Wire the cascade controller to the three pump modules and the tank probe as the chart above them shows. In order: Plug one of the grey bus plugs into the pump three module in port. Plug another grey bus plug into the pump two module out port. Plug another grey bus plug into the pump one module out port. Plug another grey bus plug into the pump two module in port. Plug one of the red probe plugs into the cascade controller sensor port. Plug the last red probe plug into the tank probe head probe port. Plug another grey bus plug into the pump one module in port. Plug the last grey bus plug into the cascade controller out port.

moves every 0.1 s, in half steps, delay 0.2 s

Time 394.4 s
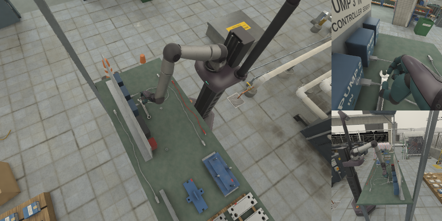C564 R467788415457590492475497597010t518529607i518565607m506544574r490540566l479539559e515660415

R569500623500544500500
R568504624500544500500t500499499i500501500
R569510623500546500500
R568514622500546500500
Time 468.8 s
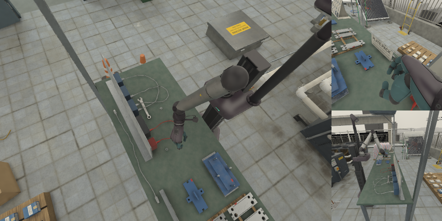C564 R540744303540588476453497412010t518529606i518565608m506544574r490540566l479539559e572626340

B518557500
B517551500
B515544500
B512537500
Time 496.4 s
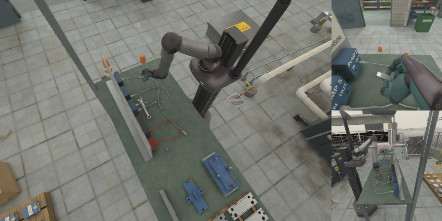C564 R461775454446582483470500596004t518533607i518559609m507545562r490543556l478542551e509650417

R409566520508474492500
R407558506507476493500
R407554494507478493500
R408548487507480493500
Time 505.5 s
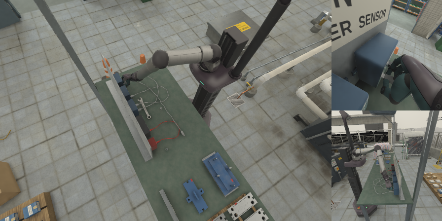C564 R425795453467593481442496582003t517535607i518560609m507546563r489543556l478542551e500676415

hold
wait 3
R499498499t502518489i504480488
R501500501499500501500t500502499i500497499
R503500500497506503500t500498500i500502500
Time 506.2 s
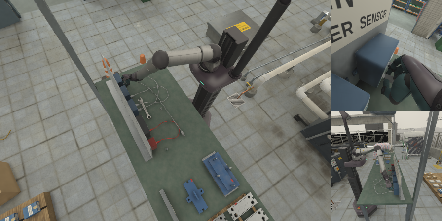C564 R425795453467593481442496582003t517535607i518560609m507546563r489543556l478542551e500676414

R508500503497514506500t500496501i499504500
R530504516497522506500t500497500
R548506528497526506500i500502500
R547504530494528506500
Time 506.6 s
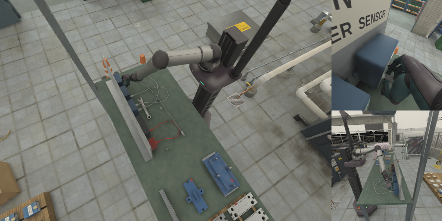C564 R425795452465592481445496584007t517532607i518563609m507546563r489543556l478542551e501677412

R531502520494526506500i500502500
R514500508496518504500i500500499m500499505r500500503l500499501
Rt501500500i500499499m500499506r500498506l501498505
Rm500500506r500499503l500499504
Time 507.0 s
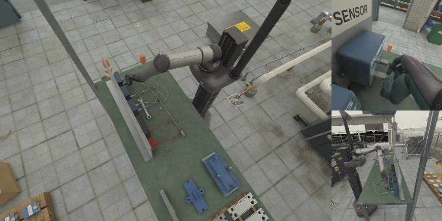C564 R431796456459590484459497591009t517531607i518565609m507545564r489543557l478541551e503679408

Rt501505500i501495500m500499508r500498507l501499507
Ri501495500
Rt500503500i501495500l501499504
Rt500501500i501495500
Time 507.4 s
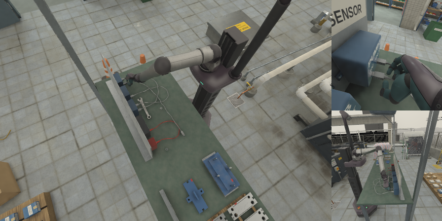C564 R431796456459590485461497592003t518534607i518561608m507543573r490541565l479539558e503680406

Ri500495500
Rt500502500i500495500
Rt500503500i500495500
Rt500499499i500499499
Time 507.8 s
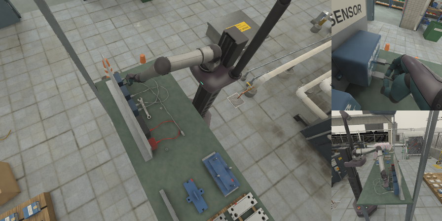C564 R431796456459590485461497592000t518535607i519556608m507543574r490540566l479539560e503680406

Rt500503498i501495497m500500499r500500499l500500499
Rt501508496i502491495m500500497r500500497l500500497
Rt501510495i502490494l501500497
R500498500m500500497r500500497
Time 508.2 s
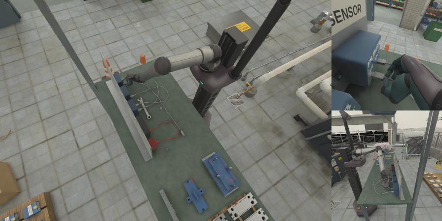C564 R431796456459590485461497592000t518536606i519554608m507543574r490540566l479539559e503680406

Rm500500497r500500497l501501497
R494496497t501508496i500492495m500500497
R490496493t501509495i500491494m500500497r500500497l500500498
R486494489m500500497r500501497l500500498
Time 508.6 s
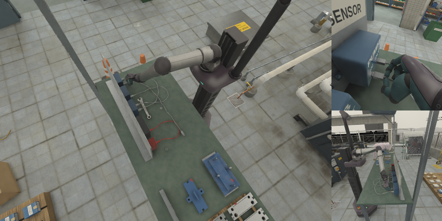C564 R431796457459590485461497592000t518537606i521553608m507543570r490540562l479540555e503680406

R482494484m500500497l500500498
R477492480m500500497r500501497l500501498
R476490476
R475490477m500501498r500501498l500501499
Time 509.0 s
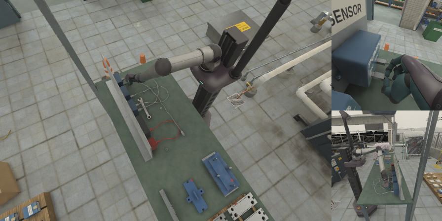C564 R430796457459590485461497592000t517537606i521553608m507544565r490541558l479540553e504682404

R476494484
R477492483500498503500
R479492484
R486492489
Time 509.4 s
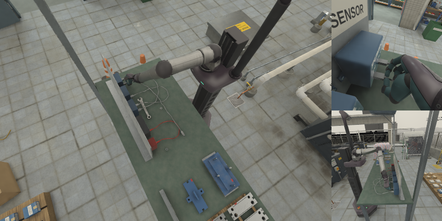C564 R430796456459590485462498592000t517537606i521554608m507544564r490542556l478541552e505683403

R494494494
R500494500
R506496503
hold
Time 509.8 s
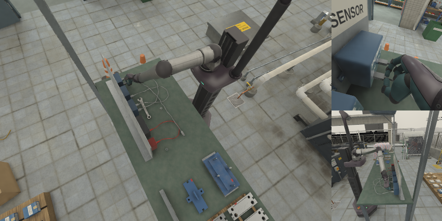C564 R430796456459590485461497592000t517537606i521554608m507545564r490542556l478541551e504682404

hold
hold
hold
Rm500501499r500501499l500501499
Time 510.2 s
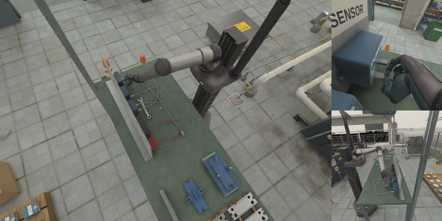C564 R430796456458590485461497592000t518537606i521554608m507545564r490542556l478541551e504681405

Rt501505497i499494496m500500502r500500501l500500501
Rt500497501i498503499m500499507r500499504l501498505
R504496501t500493502i498510500r500498509l501498505
Rt500492502i498511500m500500506l501499506
Rt500494500i498508500m500500505
